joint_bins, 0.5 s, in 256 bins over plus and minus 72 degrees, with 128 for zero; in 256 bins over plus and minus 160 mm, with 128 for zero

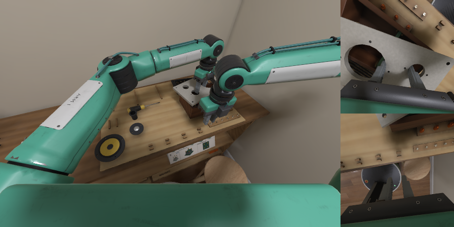R joints 119 44 -109 133 106 -78 63, 400 -159 169, 0 0 -100, 35 -94 0, 22. L joints 93 -9 -87 58 90 -94 -68, 628 -168 148, 0 0 -100, -70 71 0, 52. Torso joints 554. Base. Head 0 50. Camera 132 -2 540, 63 0 -77, 0 -100 0

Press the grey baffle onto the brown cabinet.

128 128 128 128 128 128 128 51 127 119 126 119 127 130 106 99 128 128 128 128 128 128
